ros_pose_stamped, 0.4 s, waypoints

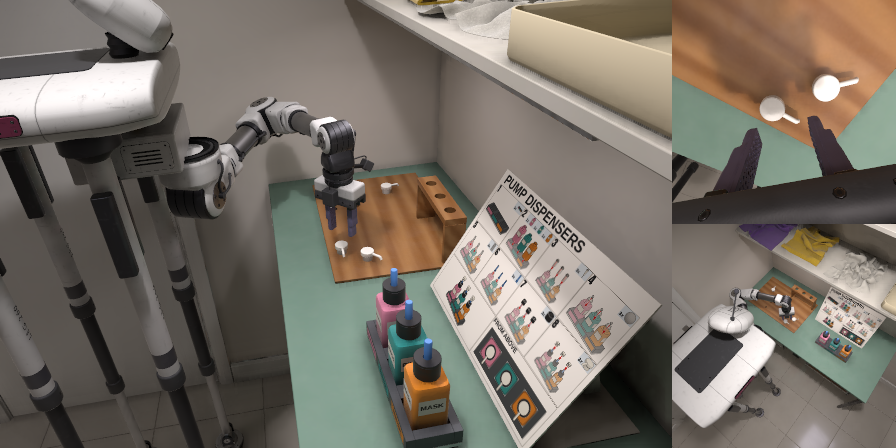R 551 -18 89, 0 -1 -100, 68 -74 1, 48. Base. Camera 406 -1012 703, 11 85 -52, 98 -17 -6
pose: {position: {x: 0.5507, y: -0.0180, z: 0.0885}, orientation: {x: 0.932, y: 0.362, z: -0.002, w: 0.004}}
gripper: {position: 0.0479}
base: {forward: 0.0000, left: 0.0000, turn_left: 0.000}

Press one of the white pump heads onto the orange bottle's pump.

pose: {position: {x: 0.5490, y: -0.0033, z: 0.0674}, orientation: {x: 0.930, y: 0.368, z: -0.001, w: 0.002}}
base: {forward: -0.0001, left: -0.0001, turn_left: 0.000}
